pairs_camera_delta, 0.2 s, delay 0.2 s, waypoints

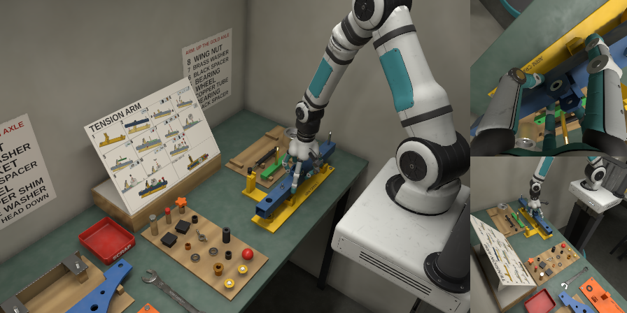R 225 57 1362, -2 79 61, -78 -39 49, 35, tips 0 -25 146, 89 -29 145, 12 23 145, -12 23 145, -89 -29 145. Base. Camera 953, 2 -79 -61

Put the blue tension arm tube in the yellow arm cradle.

position x=-1 y=-3 z=-1 rotation rx=+0.1 ry=-0.8 rz=-0.4 grip=-14 thumb thumb_x=+0 thumb_y=+28 thumb_z=-18 index index_x=+0 index_y=+0 index_z=+0 middle middle_x=-10 middle_y=-20 middle_z=-12 ring ring_x=+10 ring_y=-20 ring_z=-12 little little_x=+0 little_y=+0 little_z=+0 | base forward=+0 left=+0 turn_left=+0.0
